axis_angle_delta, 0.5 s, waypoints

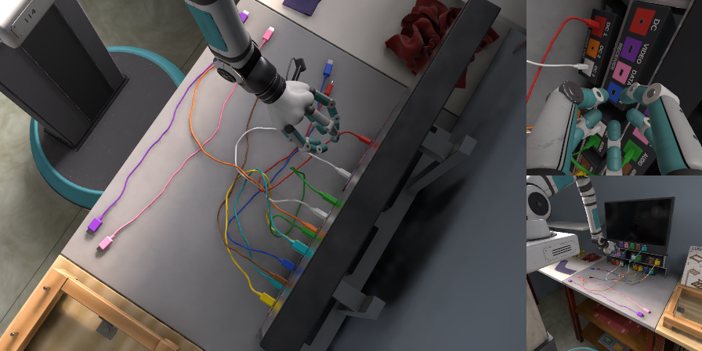R 686 107 186, 80 3 -60, 51 -57 65, 35, tips 0 -25 146, 23 -8 146, 15 20 147, -15 21 146, -24 -8 147. Base. Camera 748 -245 1274, -11 19 -98, 85 53 1

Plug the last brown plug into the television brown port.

position: -4.0 1.2 0.6; rotation: -0.06 0.29 0.96 20.0; gripper: 3.7; thumb: 0.0 -0.1 0.0; index: 0.2 0.0 0.0; middle: 0.1 0.1 0.0; ring: 0.0 0.0 0.0; little: 0.0 0.0 0.0
base: 0.0 0.0 0.0
